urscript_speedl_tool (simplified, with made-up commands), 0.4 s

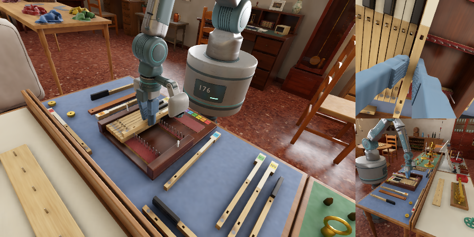R -57 403 506, 2 100 -2, 75 -3 -66, 11. Base. Camera 1196, 6 60 80, 100 -10 0

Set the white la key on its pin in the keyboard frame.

speedl(in_tool([0.000, -0.001, 0.030, 0.00, 0.00, 0.00]), a=5)
rq_move(255)
set_base([0.000, 0.000, 0.000])
